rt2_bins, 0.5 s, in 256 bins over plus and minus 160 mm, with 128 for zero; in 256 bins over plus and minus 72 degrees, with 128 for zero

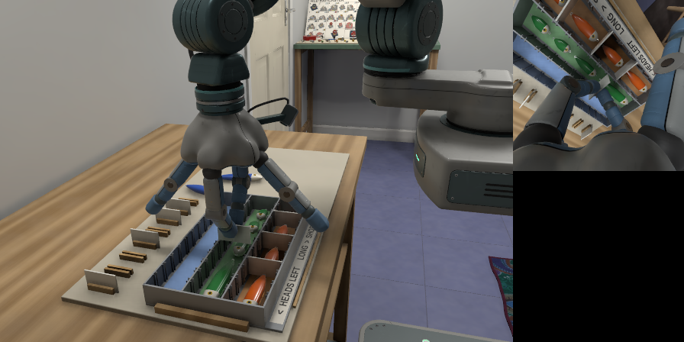R 423 321 76, -3 0 -100, 2 100 0, 0, tips 0 -9 157, 121 0 141, 0 10 157, -121 0 141. Base. Camera 235 796 370, 28 -88 -39, -96 -29 -4

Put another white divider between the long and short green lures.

0 128 128 124 128 128 128 255 128 128 128 128 128 128 128 128 128 128 128 128 128 128 128
